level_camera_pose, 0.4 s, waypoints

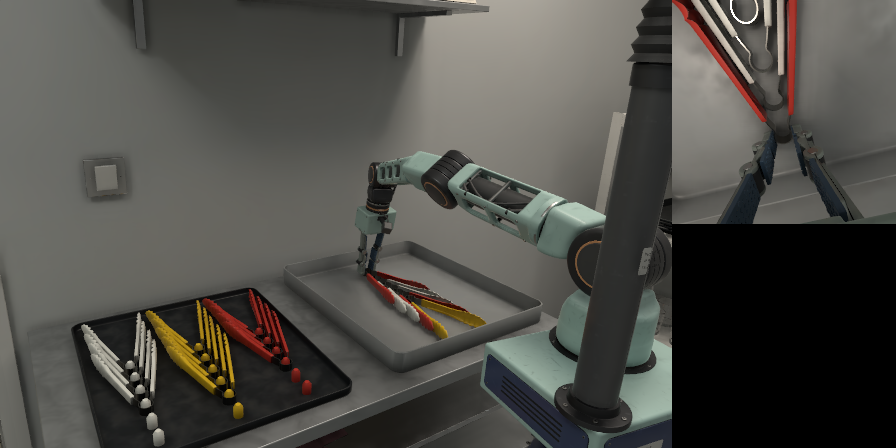R 105 576 1391, -10 98 15, -84 0 -54, 25. Base. Camera 614, 1 31 95, 100 -3 0
R526644598490598515416500446025 B500500500

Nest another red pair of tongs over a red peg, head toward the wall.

R524630592488598513424500435000
